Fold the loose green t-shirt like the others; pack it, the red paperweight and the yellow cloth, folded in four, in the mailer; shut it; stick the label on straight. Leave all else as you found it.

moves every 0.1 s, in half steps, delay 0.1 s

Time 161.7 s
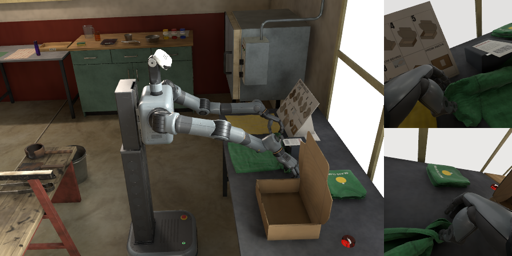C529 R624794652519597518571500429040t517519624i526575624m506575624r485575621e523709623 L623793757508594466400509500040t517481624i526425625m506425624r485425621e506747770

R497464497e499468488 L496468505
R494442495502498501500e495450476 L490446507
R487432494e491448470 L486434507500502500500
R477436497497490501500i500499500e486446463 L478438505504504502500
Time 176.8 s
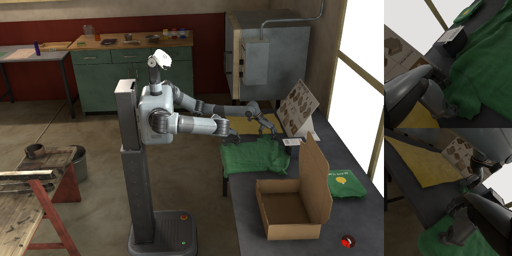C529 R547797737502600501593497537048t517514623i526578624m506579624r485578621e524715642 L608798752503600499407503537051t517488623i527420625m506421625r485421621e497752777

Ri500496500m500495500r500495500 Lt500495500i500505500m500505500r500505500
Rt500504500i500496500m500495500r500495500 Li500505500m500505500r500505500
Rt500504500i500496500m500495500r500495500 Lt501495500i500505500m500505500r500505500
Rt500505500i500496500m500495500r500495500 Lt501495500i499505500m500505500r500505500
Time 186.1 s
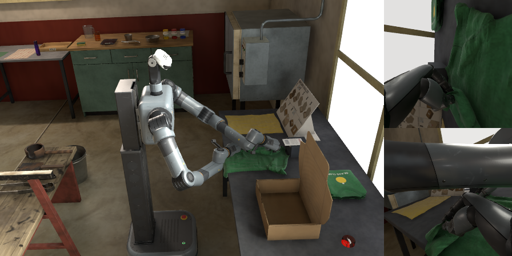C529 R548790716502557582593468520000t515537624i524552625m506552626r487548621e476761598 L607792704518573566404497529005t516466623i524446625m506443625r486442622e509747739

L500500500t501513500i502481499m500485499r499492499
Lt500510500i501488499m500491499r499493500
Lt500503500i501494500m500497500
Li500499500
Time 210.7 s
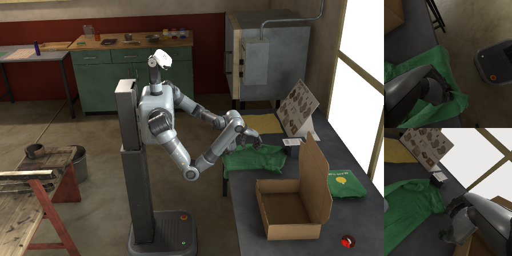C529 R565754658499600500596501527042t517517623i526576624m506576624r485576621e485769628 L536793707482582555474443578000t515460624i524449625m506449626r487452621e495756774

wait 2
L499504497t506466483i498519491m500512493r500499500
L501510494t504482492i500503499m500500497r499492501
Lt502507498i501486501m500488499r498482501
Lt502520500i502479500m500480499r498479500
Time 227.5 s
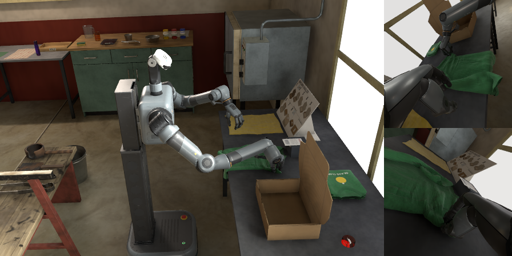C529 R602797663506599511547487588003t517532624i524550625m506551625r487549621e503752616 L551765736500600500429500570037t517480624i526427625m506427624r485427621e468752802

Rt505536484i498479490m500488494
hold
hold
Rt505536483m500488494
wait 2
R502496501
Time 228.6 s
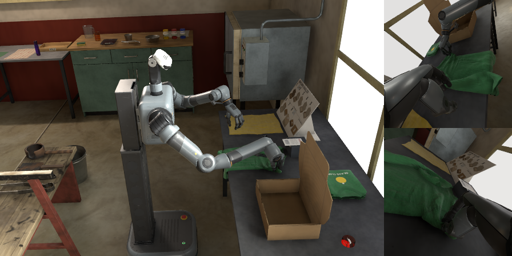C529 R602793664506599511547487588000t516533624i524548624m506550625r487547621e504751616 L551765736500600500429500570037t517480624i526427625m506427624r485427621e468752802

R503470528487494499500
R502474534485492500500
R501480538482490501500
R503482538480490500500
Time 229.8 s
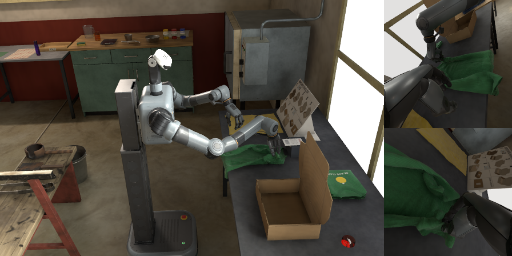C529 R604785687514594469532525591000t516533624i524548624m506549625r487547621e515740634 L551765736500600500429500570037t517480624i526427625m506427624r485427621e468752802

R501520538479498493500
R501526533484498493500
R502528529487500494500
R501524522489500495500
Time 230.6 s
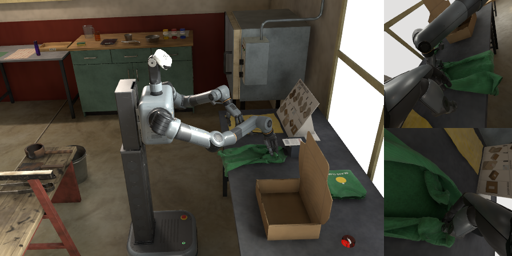C529 R604792696520586454533538586000t516533624i524548624m506549625r487547621e516738645 L551765736500600500429500570037t517480624i526427625m506427624r485427621e468752802

hold
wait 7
R500500504
R501502512
R501504518
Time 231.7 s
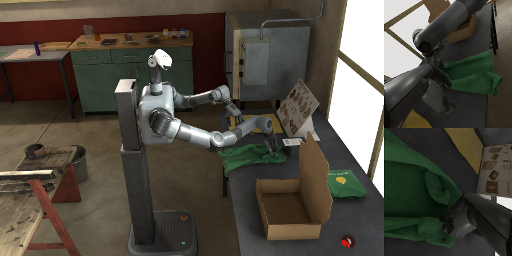C529 R604792696520586454533538586000t516533624i524548624m506549625r487547621e516738646 L551765736500600500429500570037t517480624i526427625m506427624r485427621e468752802

R502506521
R502504521
R502502516
hold
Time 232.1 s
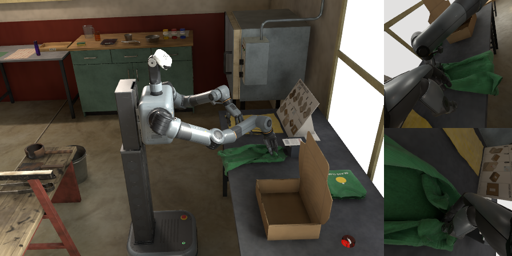C529 R605793700521586454533538586000t516533624i524548624m506549625r487547621e516736650 L551765736500600500429500570037t517480624i526427625m506427624r485427621e468752802

hold
hold
hold
Rt505534485i499483491m500490494r500502500
Rt503518493i500500499m500502498r499511501
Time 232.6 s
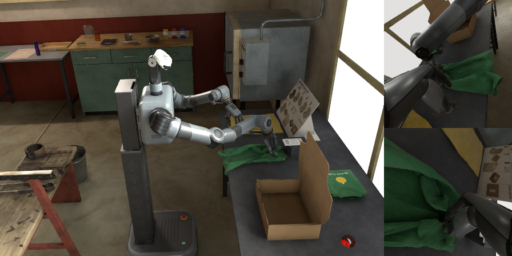C529 R605793701521586454533538586000t516533624i524548624m506549625r487547621e516736651 L551765736500600500429500570037t517480624i526427625m506427624r485427621e468752802

Rt501496499i502516501m500517500r498520501
Rt501484500i502523501m500520500r498521500
Rt501480501i502521500m500516499r499513499
Rt500486500i501514499m500512499r499509499
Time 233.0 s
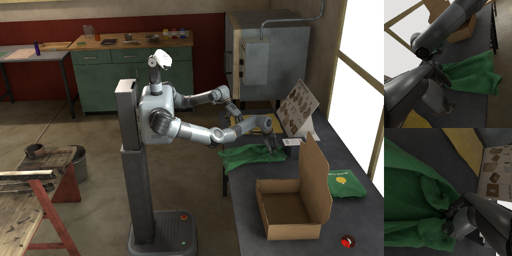C529 R605793701521586454533538586024t517526623i525566625m506567625r486568622e516736651 L551765736500600500429500570037t517480624i526427625m506427624r485427621e468752802

Rt500496500i501505499m500506500r499506500
Ri500502500
Ri500501500r500502500
hold
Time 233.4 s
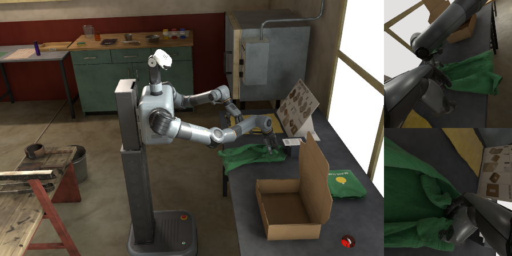C529 R605793701521586454533538586040t517518624i526574624m506575625r485575621e516736651 L551765736500600500429500570037t517480624i526427625m506427624r485427621e468752802

Ri500501500
hold
Ri500502501
hold
hold
Ri500501500
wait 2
R499492502
R500482504
R501472503503502499500
R502466501508504501500i500499500
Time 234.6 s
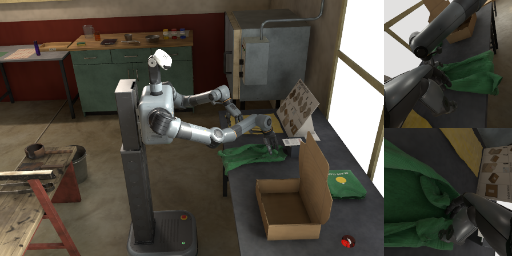C529 R605791702521586454533538586040t517518624i526575625m506575625r485575621e516735651 L551765736500600500429500570037t517480624i526427625m506427624r485427621e468752802

R502470496514508502500
R501474492522514501500
R501478487526516501500
R504476486526516501500
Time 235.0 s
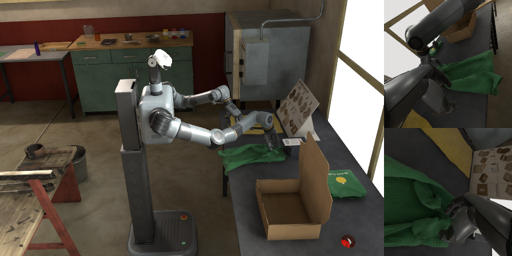C529 R605785702518591462539529588040t517518624i526575625m506575625r485575621e517736646 L551765736500600500429500570037t517480624i526427625m506427624r485427621e468752802

R503476488526514501500
R503478488525514502500
R500482489521512503500
R501488492513508499500
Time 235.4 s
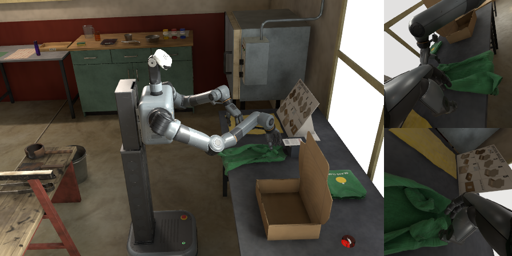C529 R605781700513597479548512587040t517518624i526575625m506575625r485575621e515740639 L551765736500600500429500570037t517480624i526427625m506427624r485427621e468752802

R500494496507504499500
R501498498502502501500
hold
hold
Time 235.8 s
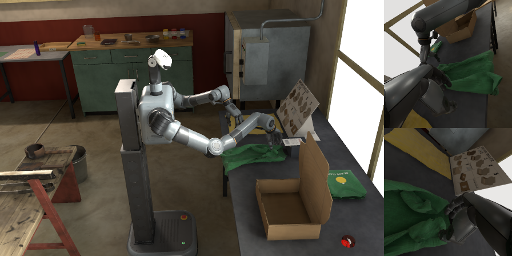C529 R605779699512598485552507585040t517518624i526575625m506575625r485575621e514742637 L551765736500600500429500570037t517480624i526427625m506427624r485427621e468752802

hold
hold
R498500499503502499500 L498504484503504499500
R499502497504504500500 L498510466503508499500
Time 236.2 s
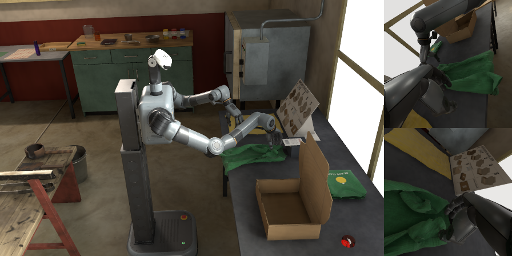C529 R605779699512598485552507585040t517518624i526575625m506575625r485575621e514742637 L551765736500600500429500571037t517480624i526427625m506427624r485427621e468752802

R503504493504508500500 L498514446500512500500
R504502491504510500500 L497518433500516500500
R504504491506510501500 L496520426500520500500
R504504491506510501500 L495520428500520500500
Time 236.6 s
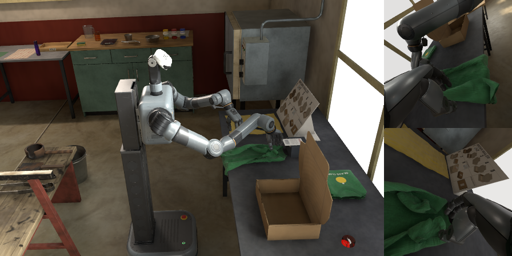C529 R606780698511599488557504582040t517518624i526575625m506575625r485575621e513743636 L550769724500600501437499577037t517480624i526427625m506427624r485427621e473753799

R502504490507510499500 L493522427500518500500
R502504490507510499500 L494524425498518499500e530518461
R503508488506512501500 L495524428498518499500e527518459
R505510489506512501500 L495526428500516500500
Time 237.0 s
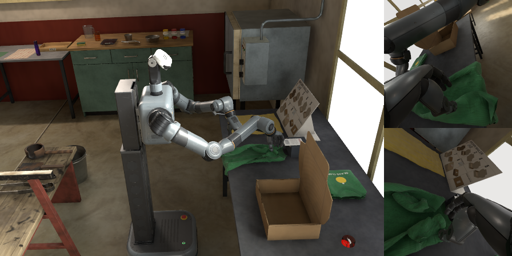C529 R607781696511599492563499578040t517518624i526575625m506575625r485575621e512746635 L549774708500600501448500586037t517480624i526427625m506427624r485427621e481756791

R505514489507512499500 L496528430500514500500
R505516489509512500500 L493532431498516499500
R504516486509512500500 L493534431498516499500
R504518486507512499500 L494536434501514498500
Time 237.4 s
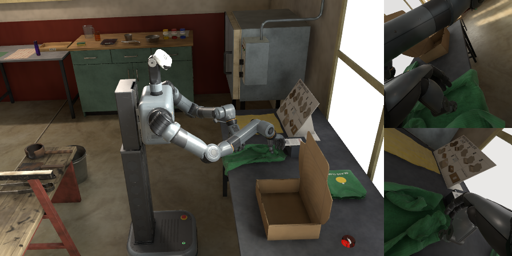C529 R608784694510599497570495572040t517518624i526575625m506575625r485575621e510748633 L548780693500600500459500591037t517480624i526427625m506427624r485427621e487758783

R503530488504510500500 L494546445501510498500
R503536493504506500500 L495554456498508499500
R502536495 L496550474
R501528498 L499538488
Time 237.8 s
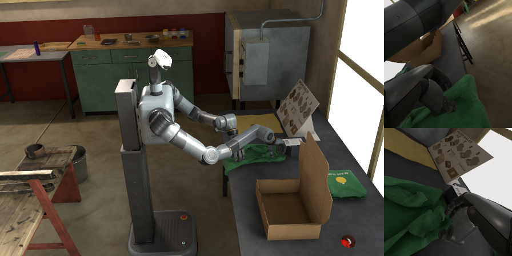C529 R609791692511599501574492567040t517518624i526575625m506575625r485575621e507752633 L547792681500600501466500594037t517480624i526427625m506427624r485427621e489761774

R500516500 L500522496
R500504500
L500500500
hold
hold
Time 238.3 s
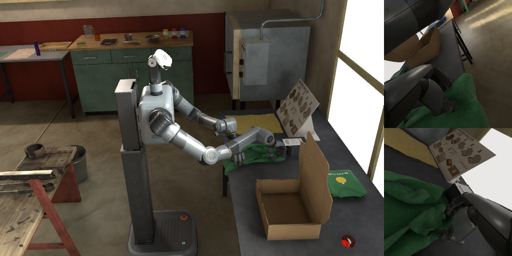C529 R609793692511599500574492567040t517518624i526575625m506575625r485575621e507752633 L547795681500600500466500594037t517480624i526427625m506427624r485427621e488762774

R500502500 L499500502
L499502502
R500502500 L500504500
R500502500 L500504500
R500502500 L500504500
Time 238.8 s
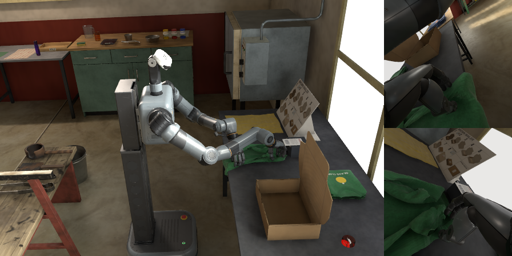C529 R609794692511599500574492567040t517518624i526575625m506575625r485575621e507752634 L547795681501600500466500594037t517480624i526427625m506427624r485427621e488762774

R500502500 L500504500
R500502500 L498504499
R500502500 L498504499
hold
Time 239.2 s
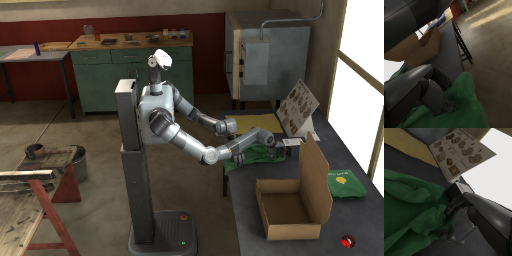C529 R609794691511599500574492567040t517518624i526575625m506575625r485575621e507752634 L547796681501600500466500594037t517480624i526427625m506427624r485427621e488762774

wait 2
L500500500
R500502500 L500502500
R500504500 L500504500
L500504500
R500502500 L500504500
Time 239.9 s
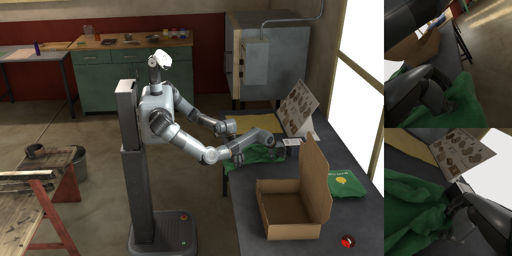C529 R609795691511599500574492567040t517518624i526575625m506575625r485575621e507752634 L547797681501600500466500594037t517480624i526427625m506427624r485427621e488762774

R500502500 L500506500
R500504500 L500506500
Lt500499500
R500504500 Li500499500
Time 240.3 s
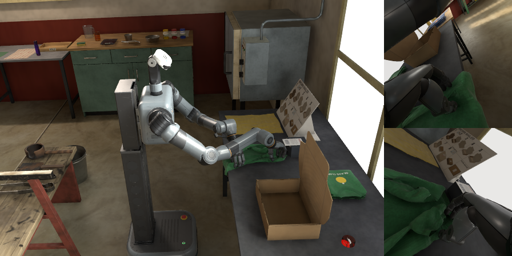C529 R609795692511599500574492567040t517518624i526575625m506575625r485575621e507752634 L547797681501600500466500594037t517480624i526427625m506427624r485427621e488762774

hold
R500504500
hold
hold
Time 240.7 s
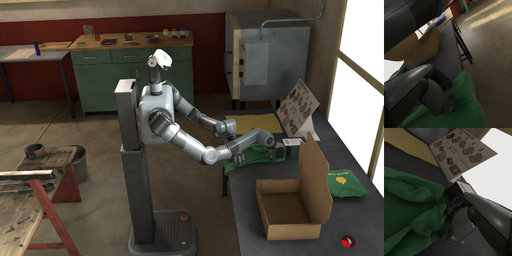C529 R609796692511599500574492567040t517518624i526575625m506575625r485575621e507752634 L547797681501600500466500594037t517480624i526427625m506427624r485427621e488762774

hold
R502502496 L501506498
R503502493 L501504494
R504504486 L501504487
R504502482 L502504481
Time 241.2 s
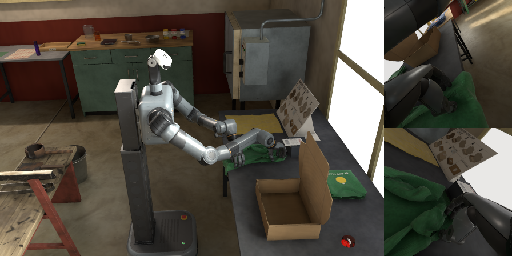C529 R609796691511599500573492567040t517519624i526575625m506575625r485575621e507752633 L547797680501600500466500594037t517480624i526427625m506427624r485427621e488763773

R501502478 L503504479t500498500
R502502477 L503504477
R503502477 L502504477
R503502477 L502504477i500498500
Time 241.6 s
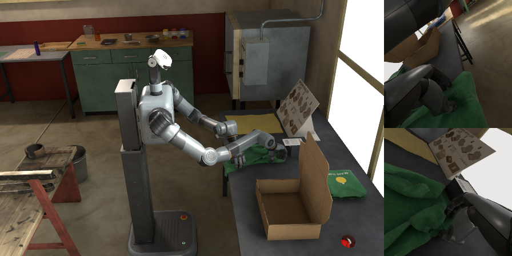C529 R609796687511599500574492567040t517519624i526575625m506575625r485575621e506753631 L548797676501600500466500594037t516480624i526427625m506427624r485427621e490763770

R503502477 L503504479
R503502477 L503504477
R503502479i500500499 L503504477
R503502479 L502504477
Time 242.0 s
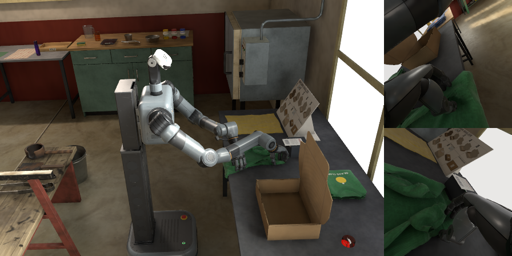C529 R610796682511599501574492567040t517519624i526575625m506575625r485575621e506753629 L548797672500600500466500594037t516480624i526426625m506427624r485427621e491763767

R503504479 L503504479
R503504484 L502504486t501498500
R502504490 L500504489i500500501
Rt499499500i500500501 Li500501500
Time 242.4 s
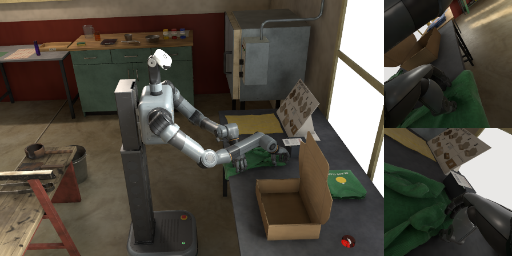C529 R610796678511599501574492567039t517520623i526575624m506575625r485575621e506752627 L549797668500600500466500594037t516479624i526426625m506427624r485427621e493762763

Lt501499500
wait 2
Rt499498500
Li500499500
R502504495 L502504496t501500500
R502504490 L501504492
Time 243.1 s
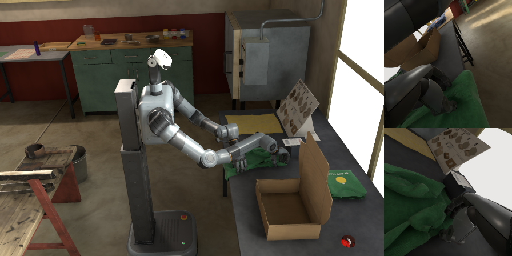C529 R610796678511599501574492567039t517519623i526575625m506575625r485575621e506752627 L549797667501600500466500594036t517479624i526427625m506427624r485427621e493762763

R501504483 L500504485
R501504478499500502500 L501506478
R502504477 L502506477
R502506475500500504500t499499501 L502504475
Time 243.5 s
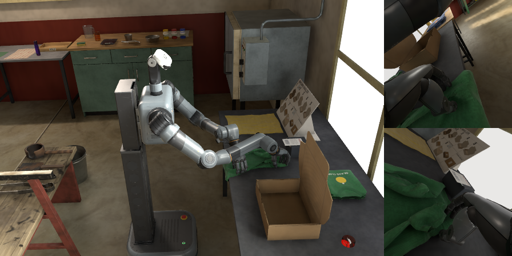C529 R610796675510599500574492567040t517519623i526575625m506575625r485575621e506752626 L549797664501600500466500594037t517480624i526427625m506427624r485427621e494762761

R502506475t500499501 L502504475
R502506475 L501506474
R501506474499500502500i500499499 L501506474t500498499i500500501
R501506472498500504500 L501506474
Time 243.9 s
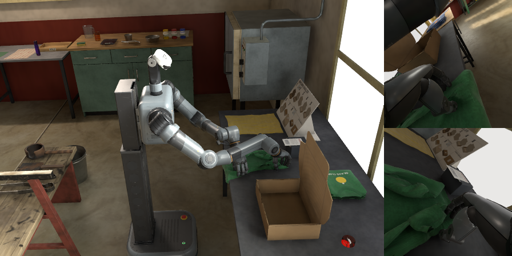C529 R611796670508600501574494567039t517519624i526575625m506575625r485575621e506751623 L549797659500600500466500594038t517481624i526427625m506427624r485427621e496762755

R501506472 L502506475
R503506473501502503500t499498500 L502504477t500498500
R502506475500500504500 L502504475i500497500
R502506475498500504500i500500501 L502506475
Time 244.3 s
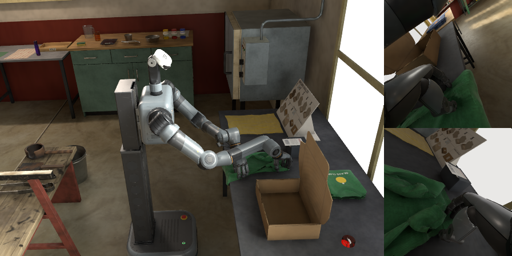C529 R611797665506600500574495567039t517519624i526574624m506575625r485575621e506751622 L549797654500600500466500594035t517479623i526429625m506427624r485427621e497761752

R505504474 L504506476t500500501i500497500
R505504474499500502500t500499499 L504504476
R507506475t500501499 L507506475i500497500
R509506475 L509506475
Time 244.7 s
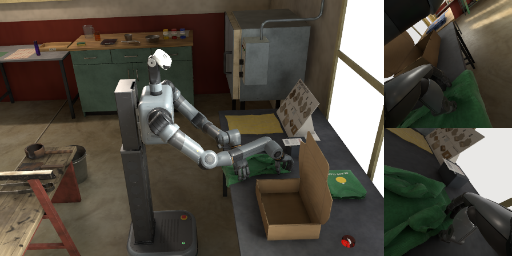C529 R612797660505600500574496567041t516517624i526575625m506575625r485575621e506749620 L550797649500600500466500594037t517480624i526427625m506427624r485427621e498760748

R511506476i500498500 L510506478t501498500
R512506477 L512506477
R512506477 L514506478
R514506478 L514506478t501497499i500501500
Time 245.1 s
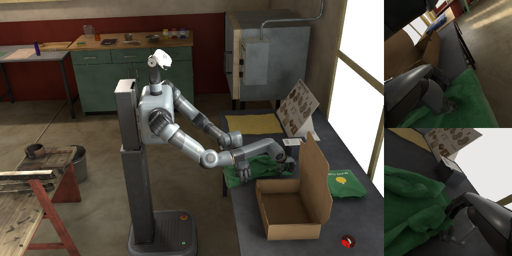C529 R614797655504600500574497567040t516519623i526574625m506575625r485575621e508747620 L552797644500600500466500594038t517481624i526425625m506427624r485427621e500758742

R513506480 L513506482
R509506484 L510504487
R507504490 L508504492
Lt500499500
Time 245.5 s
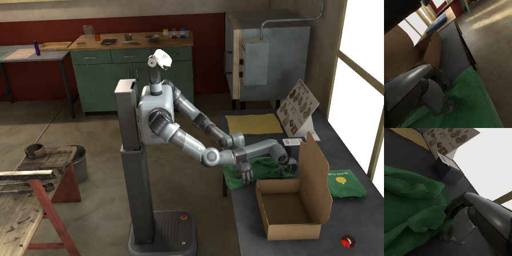C529 R616797651504600500574497567040t516519623i526574625m506575625r485575621e509745620 L554797641500600500466500594036t517479623i526427624m506427624r485427621e501757739

hold
Ri500500499
R501506498 Lt499500500
Ri500501500
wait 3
Lt499501500
R503504499 L504504500
R506506501 L506506501i500499501
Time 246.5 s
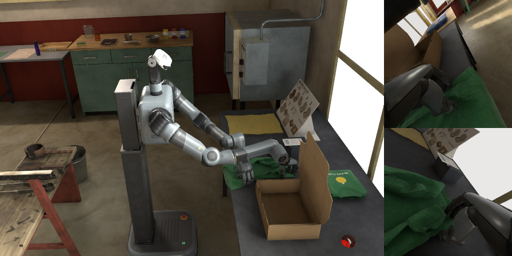C529 R616797651504600500574497567040t516519623i526574624m506575625r485575621e510745620 L554797640500600500466500594036t517479623i526427624m506427624r485427621e501756739

R511506500500502500500 L513506501t499501501
R515506500499502497500 L518506504
R518506499499502497500i500502501 L520506504i500499500
R519504502499502497500 L522506505
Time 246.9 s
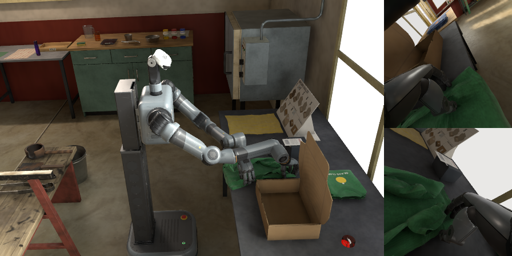C529 R618797651505600500574496567039t516519623i526574624m506575625r485575621e511744622 L556797640500600500466500594037t516480624i526427625m506427624r485427621e502755738

R519506502 L522506505
R519506502499502497500 L522506505
R517506501 L518506504
R513504501i500502500 L515506505t500500499
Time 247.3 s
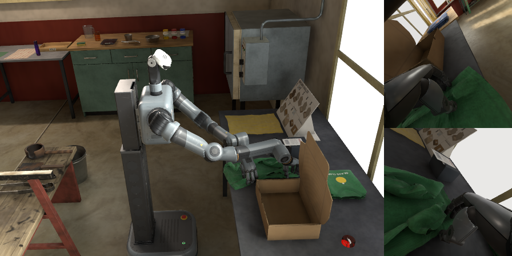C529 R621797651507600500575494566039t516519623i526574625m506575625r485575621e514741624 L560797641500600500466500594037t516480624i526426625m506427624r485427621e503754737

R508504501 Li500501499
Ri500502500 L507506503
R504504502
hold
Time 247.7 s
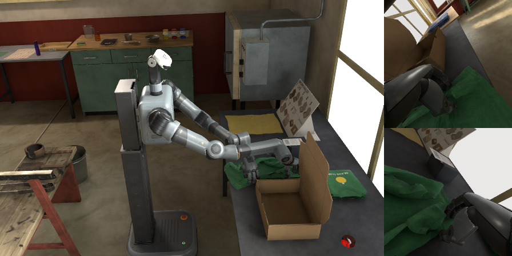C529 R623796651508600500575494566040t516519623i526574625m506575625r485575621e515739626 L562797641500600500466500594037t517480623i526427624m506427624r485427621e504753737

Ri500502500 L502504501t500497500r500505500
Lt500493499i500503500m500502500
Lt501488498i500505499m500503499
Li500505500r500502500
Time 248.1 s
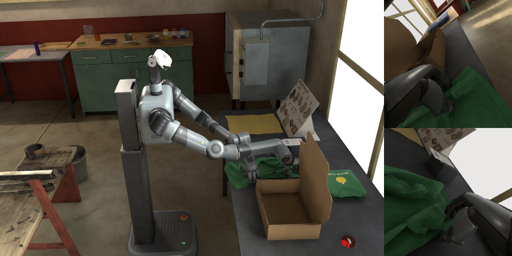C529 R623797651508600500575494566040t516519623i526575625m506575625r485575621e515738626 L562797642500600500466500594034t517478623i526428624m506427624r485430621e504753737

Rt501500501 Lt500496500m500502500r500502500
Lt500501501i500501501r500502500
Lt500503501m500501501r500503500
Lt500502501i500501500m500502501r500503500
R499506502501500498500 Lr500503500
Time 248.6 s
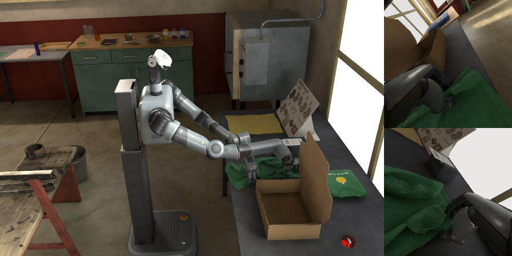C529 R623796651508600500575494566040t517519624i526576625m506575625r485575621e515738627 L562797641500600500466500594023t517470622i525432624m506430624r486434621e504753737

hold
Rt500499500m500501500r500501500 Lm500501500r500502500
R499492502t500496500i500504500m500504500r500503500 L501492503t499504500i500499500m500499500r500498500e508492508
R497474503t500495500r500503500 L499474506t499510501i501493501m500493500r499491500e519482517
